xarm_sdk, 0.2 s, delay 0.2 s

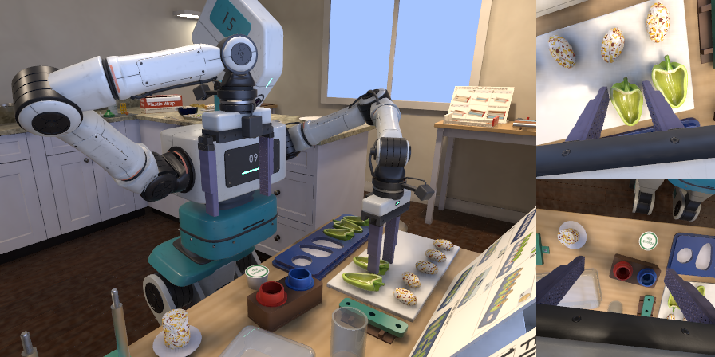R 310 -208 231, 0 0 -100, 0 100 0, 128. L 481 64 40, 0 0 -100, -8 -100 0, 54. Base. Camera 777 -646 466, -64 71 -29, 74 67 -1
right.set_servo_cartesian([309.7, -207.7, 231.1, 179.9, 0.0, 180.0])
right.set_gripper_position(850)
left.set_servo_cartesian([480.8, 64.4, 39.7, 179.9, 0.2, -4.7])
left.set_gripper_position(362)
base.move(0.0, 0.0, 0.0)

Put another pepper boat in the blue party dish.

left.set_servo_cartesian([480.7, 64.4, 39.6, 179.9, 0.2, -5.2])
left.set_gripper_position(309)
base.move(-0.1, 0.0, 0.0)
